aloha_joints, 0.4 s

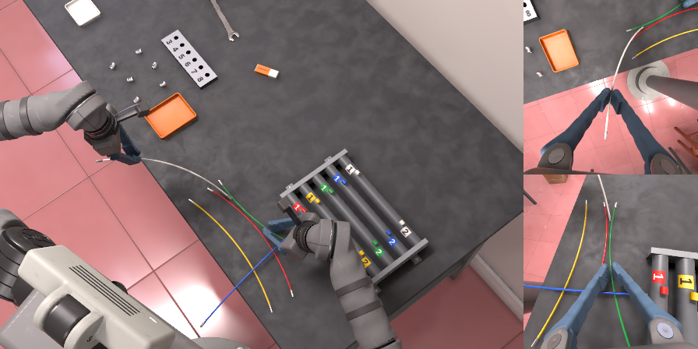R joints 37 32 -56 108 -132 79 -57, 442 14 17, 0 65 -76, 100 1 0, 3. L joints 25 80 -23 134 -129 106 -31, 372 345 157, 13 -13 -98, -71 -70 0, 1. Camera 39 -349 1539, 30 28 -91, 58 -81 -6
[0.429, 1.405, -0.400, 2.346, -2.247, 1.841, -0.539, 0.01, 0.643, 0.563, -0.985, 1.881, -2.300, 1.374, -1.001, 0.03]

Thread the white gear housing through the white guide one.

[0.865, 1.264, -0.475, 2.290, -2.310, 2.246, -0.574, 0.00, 0.699, 0.571, -0.978, 1.935, -2.294, 1.435, -0.952, 0.15]
